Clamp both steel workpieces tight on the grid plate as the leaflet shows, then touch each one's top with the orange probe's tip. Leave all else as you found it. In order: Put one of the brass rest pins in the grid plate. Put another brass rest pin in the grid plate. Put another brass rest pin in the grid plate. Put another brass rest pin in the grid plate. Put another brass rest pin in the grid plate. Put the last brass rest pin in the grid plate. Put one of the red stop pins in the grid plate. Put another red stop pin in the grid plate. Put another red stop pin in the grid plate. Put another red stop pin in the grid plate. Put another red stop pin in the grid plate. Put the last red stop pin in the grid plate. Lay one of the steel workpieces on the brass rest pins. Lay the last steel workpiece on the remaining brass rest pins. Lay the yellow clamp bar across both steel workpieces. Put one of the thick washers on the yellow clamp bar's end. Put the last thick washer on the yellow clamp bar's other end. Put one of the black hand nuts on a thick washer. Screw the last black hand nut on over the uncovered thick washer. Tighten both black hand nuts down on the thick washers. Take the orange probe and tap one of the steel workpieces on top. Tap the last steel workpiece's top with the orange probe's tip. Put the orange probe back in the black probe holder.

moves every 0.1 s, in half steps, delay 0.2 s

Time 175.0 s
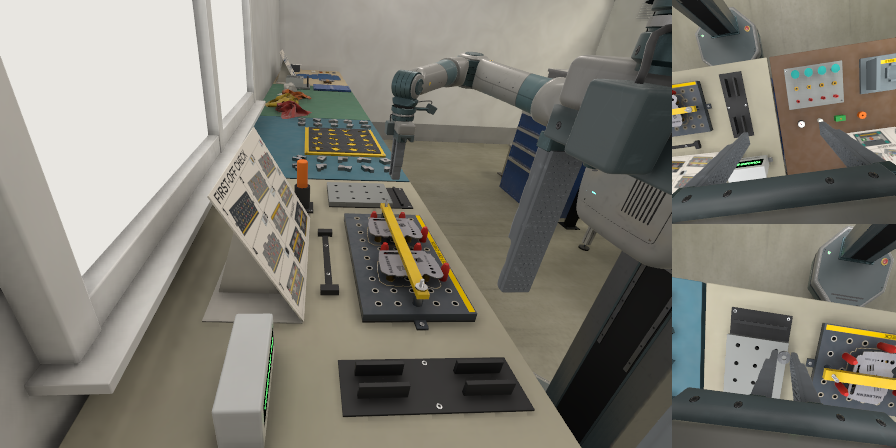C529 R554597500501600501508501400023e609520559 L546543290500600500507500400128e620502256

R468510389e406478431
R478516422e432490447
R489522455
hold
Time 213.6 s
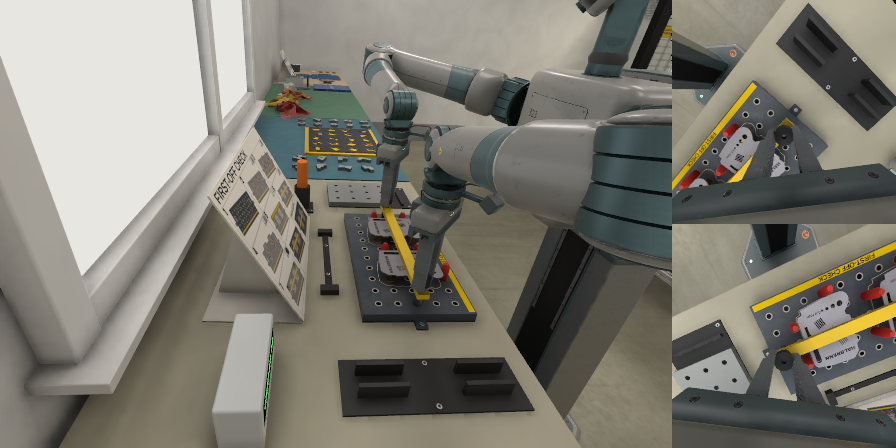C529 R547606475500600500437500422030e542521558 L554605385500600500427500432031e565518304

R500498502500626500500 L502500500500628502500
R500498502500628498500e502498500 L502500500500626500500
R502498502500628498500 L502500500500626502500e500498502
R502498504500628498500 L502500500500628502500
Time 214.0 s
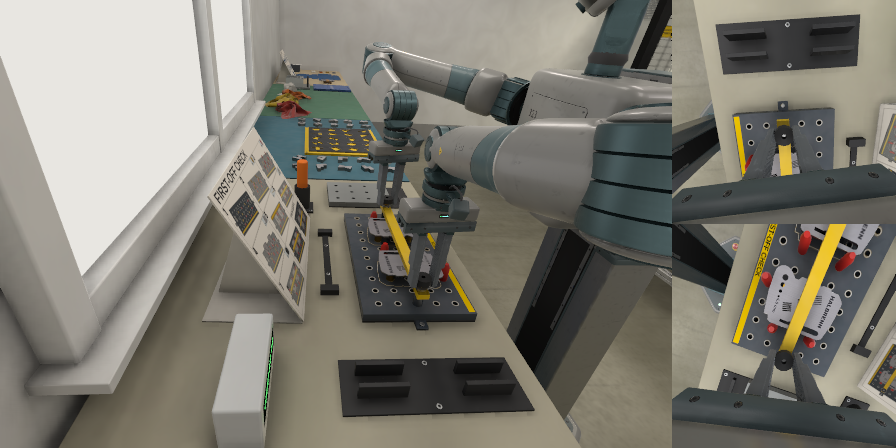C529 R547606475500600500401500489030e542520558 L554605385500600500400500504031e565517304

R502498504500626498500 L502500500500628500500
R502498502500626498500 L502500500500628500500
R502498502500628498500e500504500 L502500500500626502500
R502498502500628498500 L502500500500626502500
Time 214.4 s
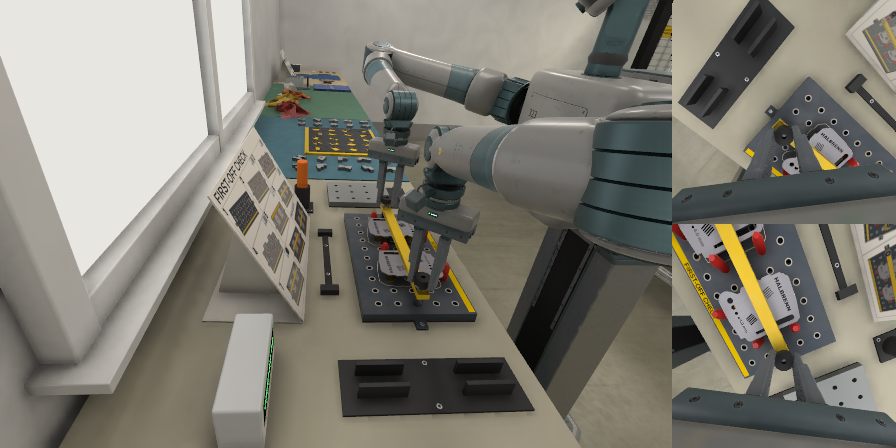C529 R547606475500600500422500563030e542521558 L554605385500600500432500573031e565517304

R502498502500628498500e502498502 L502500500500628500500e498498502
R502498502500628500500 L502500500500628500500
R504498502500628500500 L502500500500628500500
R504498502500626500500e500504504 L502500500500626500500
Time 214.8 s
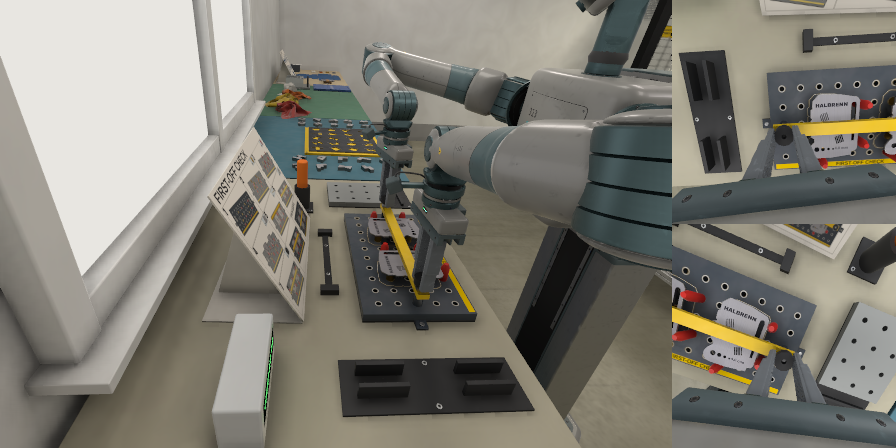C529 R547606475500600500490500599030e542520558 L554605386500600500504500600031e565517304

R504498502500626500500e500502502 L502500500500626500500
R504498500500626500500e500496502 L502500500500628500500
R502498500500604500500 L502500500500604500500
R502498500500562500500 L502500500500562500500
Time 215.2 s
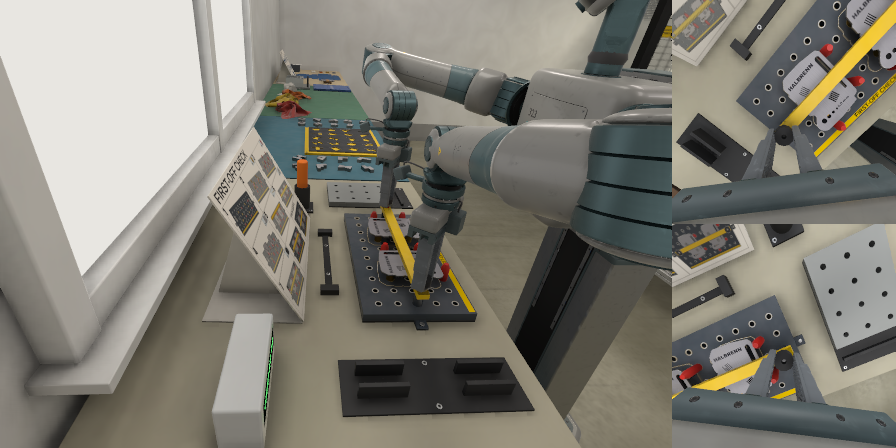C529 R547606475500600500563500578030e542521558 L554605386500600500573500568031e564517304

hold
hold
hold
hold
